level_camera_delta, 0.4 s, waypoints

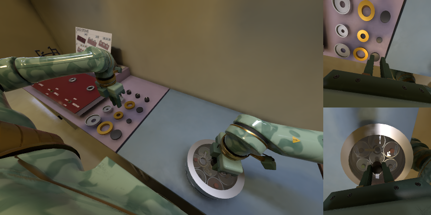R 199 433 124, 0 100 -1, -26 -1 -97, 27. L -214 372 368, -1 100 -1, 87 1 -49, 18. Base. Camera 552, 0 73 68, 100 0 0

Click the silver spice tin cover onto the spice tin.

R500518500500500500490 B500500500
